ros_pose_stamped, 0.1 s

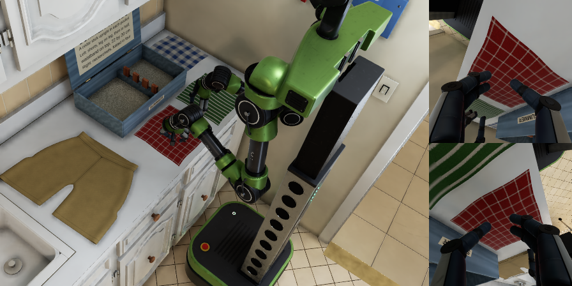R 445 -11 98, 5 28 -96, -90 42 8, 31, tips 0 -25 146, 12 24 147, -12 24 147. L 412 156 86, 6 -33 -94, 86 50 -12, 32, tips 0 25 145, 12 -24 147, -12 -25 146. Base. Camera -259 1169 1539, 28 -58 -77, -79 -59 15
right_pose: {position: {x: 0.4454, y: -0.0115, z: 0.0981}, orientation: {x: -0.526, y: 0.838, z: 0.108, w: 0.095}}
right_gripper: {position: 0.0313}
right_thumb: {thumb_x: 0.0000, thumb_y: -0.0248, thumb_z: 0.1456}
right_index: {index_x: 0.0115, index_y: 0.0236, index_z: 0.1467}
right_middle: {middle_x: -0.0115, middle_y: 0.0236, middle_z: 0.1468}
left_pose: {position: {x: 0.4121, y: 0.1564, z: 0.0858}, orientation: {x: 0.481, y: 0.860, z: -0.129, w: 0.109}}
left_gripper: {position: 0.0322}
left_thumb: {thumb_x: 0.0000, thumb_y: 0.0251, thumb_z: 0.1454}
left_index: {index_x: 0.0115, index_y: -0.0236, index_z: 0.1466}
left_middle: {middle_x: -0.0115, middle_y: -0.0247, middle_z: 0.1464}
base: {forward: 0.0000, left: 0.0000, turn_left: 0.000}

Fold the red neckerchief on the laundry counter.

right_pose: {position: {x: 0.4178, y: -0.0078, z: 0.0885}, orientation: {x: -0.600, y: 0.795, z: 0.067, w: 0.055}}
right_gripper: {position: 0.0314}
right_thumb: {thumb_x: 0.0000, thumb_y: -0.0251, thumb_z: 0.1451}
right_index: {index_x: 0.0115, index_y: 0.0229, index_z: 0.1467}
right_middle: {middle_x: -0.0115, middle_y: 0.0237, middle_z: 0.1467}
left_pose: {position: {x: 0.3956, y: 0.1635, z: 0.0797}, orientation: {x: 0.548, y: 0.830, z: -0.078, w: 0.069}}
left_gripper: {position: 0.0323}
left_thumb: {thumb_x: 0.0000, thumb_y: 0.0254, thumb_z: 0.1455}
left_index: {index_x: 0.0115, index_y: -0.0239, index_z: 0.1467}
left_middle: {middle_x: -0.0115, middle_y: -0.0243, middle_z: 0.1464}
